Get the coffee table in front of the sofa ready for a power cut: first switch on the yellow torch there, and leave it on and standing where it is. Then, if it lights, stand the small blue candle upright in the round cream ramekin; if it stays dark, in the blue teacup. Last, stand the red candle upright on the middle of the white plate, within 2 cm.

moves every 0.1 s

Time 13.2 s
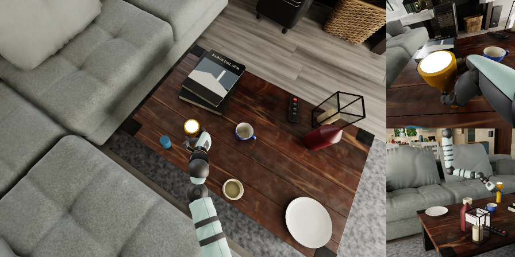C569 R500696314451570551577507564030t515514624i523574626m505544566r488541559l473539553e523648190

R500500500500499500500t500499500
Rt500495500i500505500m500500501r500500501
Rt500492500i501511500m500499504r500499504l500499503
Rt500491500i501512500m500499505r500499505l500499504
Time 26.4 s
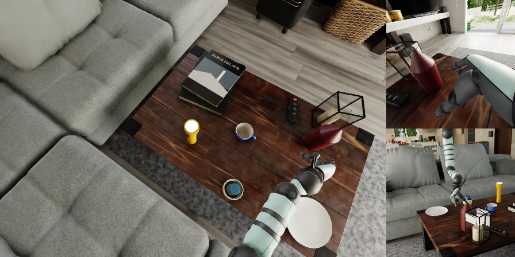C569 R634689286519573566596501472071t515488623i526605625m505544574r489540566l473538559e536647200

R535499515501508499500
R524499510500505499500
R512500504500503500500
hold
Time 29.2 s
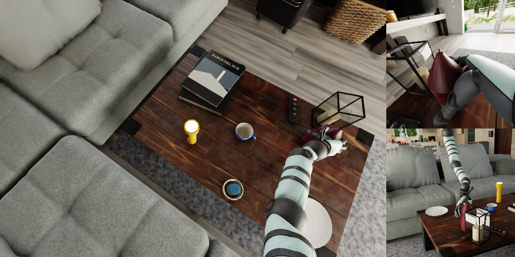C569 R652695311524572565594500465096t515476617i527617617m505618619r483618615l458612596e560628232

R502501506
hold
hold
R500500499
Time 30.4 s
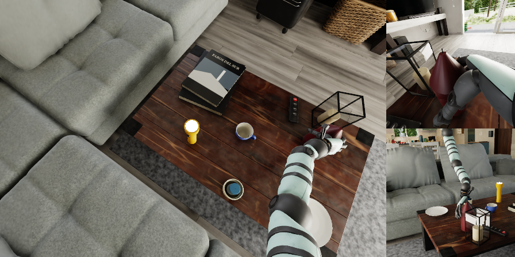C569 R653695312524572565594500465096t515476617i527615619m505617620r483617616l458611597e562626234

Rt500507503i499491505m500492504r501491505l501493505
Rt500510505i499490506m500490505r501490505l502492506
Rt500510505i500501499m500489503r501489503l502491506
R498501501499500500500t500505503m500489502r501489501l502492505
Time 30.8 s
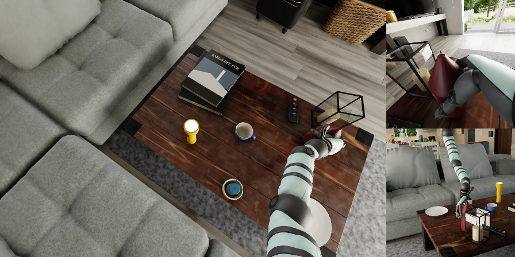C569 R653695312524572565594500465096t515487623i526611622m505604625r484603621l460601604e562626234

Rt500499500m500490501r501490500l502492504
R499500501t500501501i500502499m500499501r501491500l502492504
Rt500505501r501490500l502492503
Rt500509502i500501500m500501500r500499501l502493503
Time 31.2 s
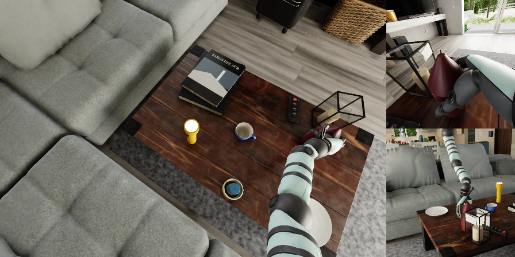C569 R653695312525573564594499465096t515491624i527614620m505602626r485595621l463591608e562626235

Rt500510501m500501500l502492501
Rt500510501l502491501
Rt500511500l502491500
Rt500506501i500495502m500498500r499506500l498510498
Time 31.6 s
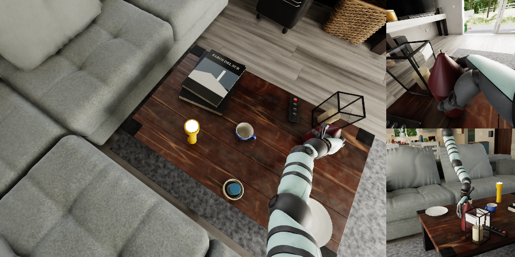C569 R653695312524573564594499465094t515500624i527614620m505603626r485597622l465580610e562626235

Rt500518501i499489504m500494500l496519495
Rt501530500i499484505m500491501
Rt501532499i499487504m500490501r500498500
Rt501532498i499488503m500488500r500496501l500501500
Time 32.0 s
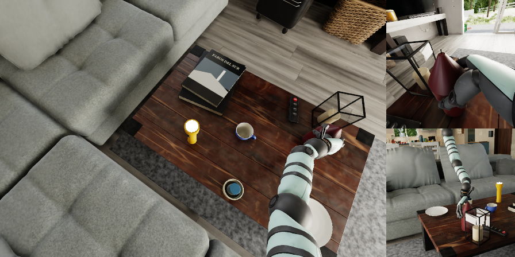C569 R653695312524573564594500465087t515502625i526607622m505603626r484600622l461599605e562626235

Ri500489503
Ri500489503m500487500r500498500
Ri500489503
hold
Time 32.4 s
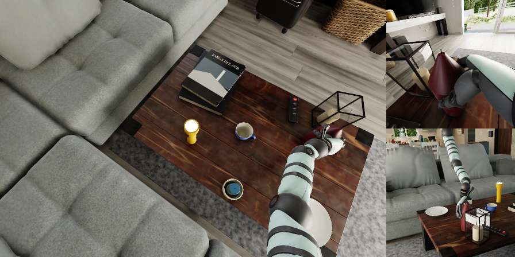C569 R653695312524573564594500465087t515503625i526607622m505604625r484600622l461598605e562626235

R498492501
R498481501
R497474491501501499500t504530498i500489503m500486501r500499500
R495471477501502499500
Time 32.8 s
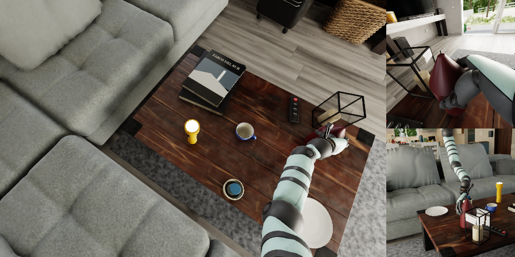C569 R652688309525573564593500464087t512503625i526606622m505604625r484600622l461598605e559630230

R491480462500502499500t506530498i500490503r500498501
R486490453500502499500
R485496451501503499500
R486496451501503499500t506530498r500496501
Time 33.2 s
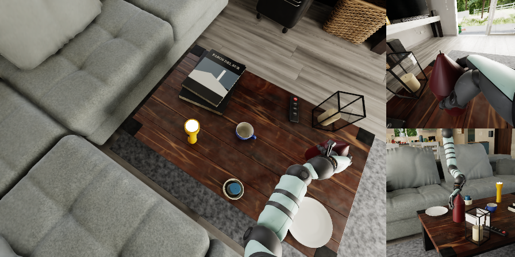C569 R645685288527573563592500460087t513503625i526607622m505604625r484600622l461598605e547641214

R486497450500503499500
R486497450500503499500
R485498450501503500500
R485498450501503500500
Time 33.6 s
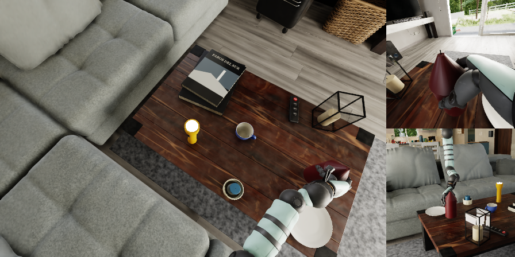C569 R638685265530573562590500456087t514503625i526606622m505603625r485599622l461598605e535647197

R485498449500503499500t505530498m499486501r499498500
R485498449500503499500
R485499449500503500500
R485498450500503500500
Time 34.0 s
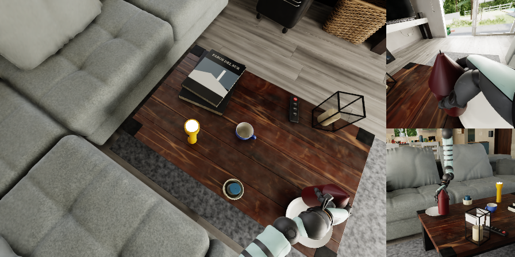C569 R632686242533573560588500452087t515503625i526606622m505603625r485599622l461598605e521648184

R486498451500503499500
R486499454500503499500
R488499461501503500500
R492498472
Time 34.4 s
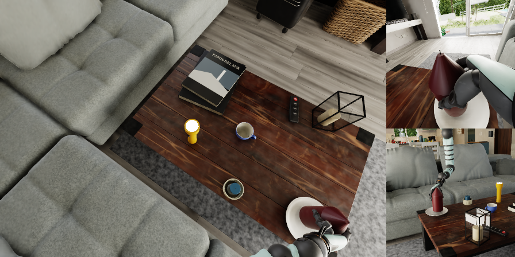C569 R626686223535573559586500448087t515503625i526606622m505603625r485599622l461598605e507646178

R496497484500501499500
R499498493
hold
R501498500
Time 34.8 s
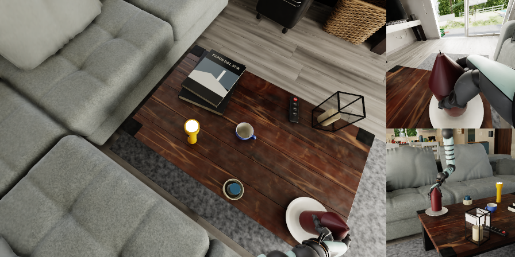C569 R625686220536572559585500448087t515503625i526606622m505603625r485599622l461598605e503646179

hold
hold
R502504499
R503510499
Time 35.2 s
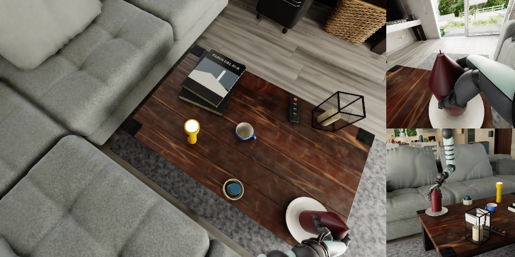C569 R625688220536572559585500448087t515503625i526606622m505603625r485599622l461598605e503646179

R502511499500501500500
R501508499t505530498i500491503m499486501r499498500
R501506500
R501503500i500490503m499486501r499499500
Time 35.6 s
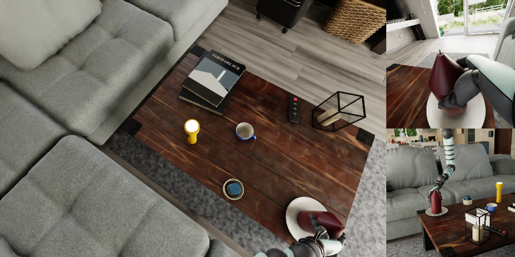C569 R626693220537572559585500447088t515503625i526607622m505603626r485599622l461598605e504646179

R501501500i500490503m499486501r499500500
hold
hold
R500501500499499501500t503522500i500492502m499490501r499500500
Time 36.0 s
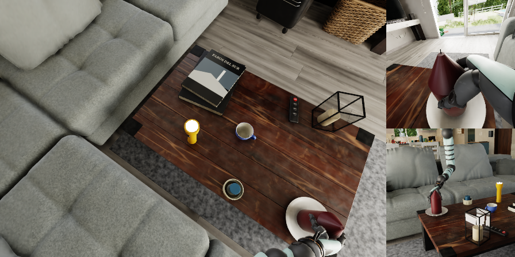C569 R626693220537572559585500447087t516503625i526607622m505603626r484600622l461598605e504646179

Rt501508501i500497501m500496501
R500500500500499500500t499500500i500501500m500501500
Rt499500500r500501500l500501499
Rt500500501i500501499m500501500r500502500l500502499
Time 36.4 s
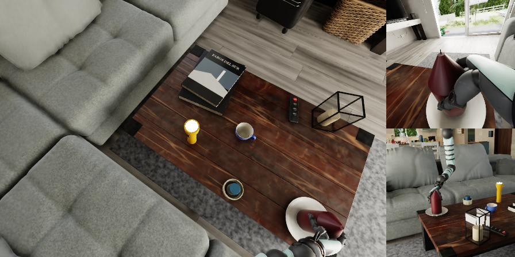C569 R626693220536572559586500448092t515500625i526609622m505604626r484600622l461599605e504646180

R500501500500499501500m500501500
Rt501499501i500503498m500503499r500503500l499503498
R500500500500499500500t500491498i501509495m500506497r499509498l499505497
Rt500480493i501512492m500509495r499512496l498511493
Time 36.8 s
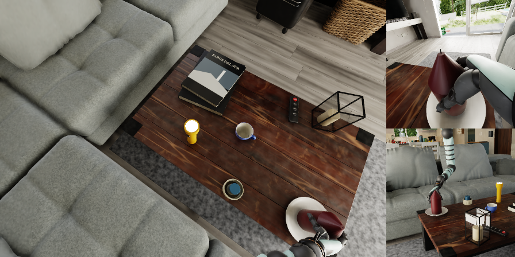C569 R626693220535573559586500450096t516494625i527615618m505609624r484607621l460604602e504646180

R500500498t499477491i501513491m500511494r499512494
R498499494t499482492i501512490m500510493r499510494l498510491
R494497488t499488492i501511491m500511491r499509493l498511489
R491493481500499500500t500494494m500508494r499507494l498508492
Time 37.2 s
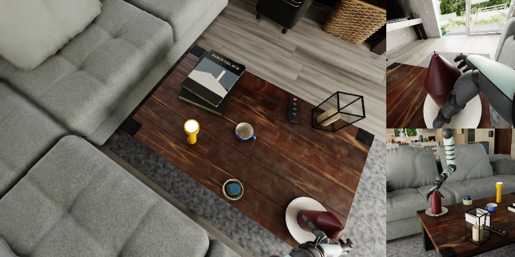C569 R624692217534573560587500450096t514470614i529630606m505623614r482620613l457616592e502646181

R488490475m500504497r499506495l499505495
R486485472t501499498i500500499l499503497
R484481471i500499501
R484479473i500498502l500500499
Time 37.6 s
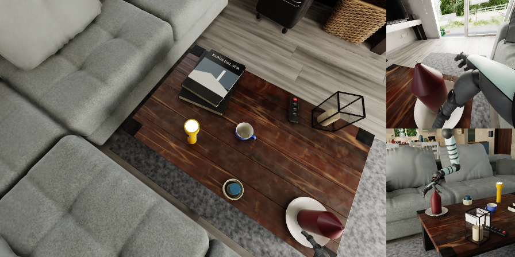C569 R618685204534573560587500450096t515469611i529631605m505625613r482625609l456620588e495644190

R485479475i500497503l500499501
R488483480i500497503
R491489487i500497503
R495494493i500497502
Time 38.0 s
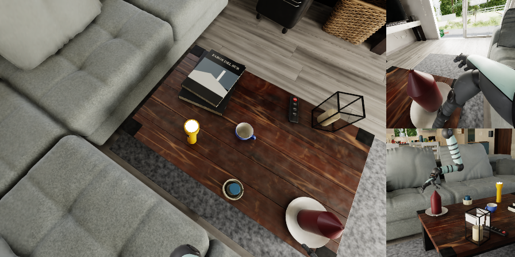C569 R613678196534573560587500450096t515468611i528628609m505625613r482625609l456619589e495643201

Ri500497502
Ri500497502
Ri500498502
hold
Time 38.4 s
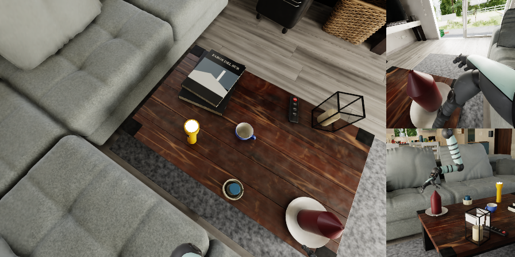C569 R613678196534573560587500450096t515468611i528625611m505625613r482625609l456619590e496643202

hold
hold
hold
hold
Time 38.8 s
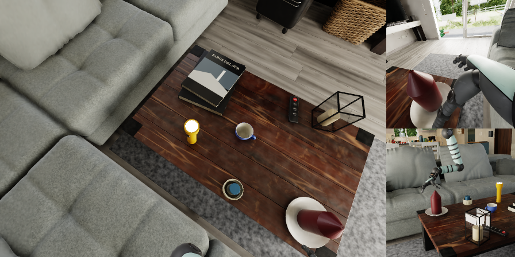C569 R613678196534573560587500450096t515468611i528624612m505625613r482625609l456619590e496643202

hold
hold
hold
hold
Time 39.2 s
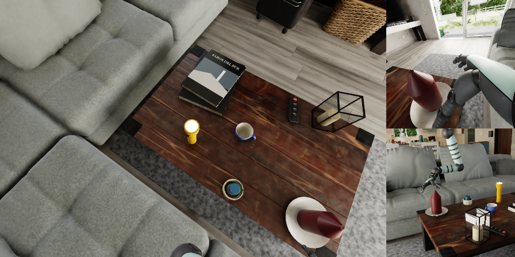C569 R613678196534573560587500450096t515468611i528624612m505625613r482625609l456619590e496643202

hold
hold
hold
hold
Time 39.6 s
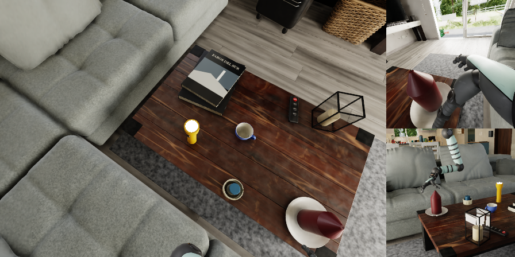C569 R613678196534573560587500450096t515468611i528624612m505625613r482625609l456619590e496643202

done
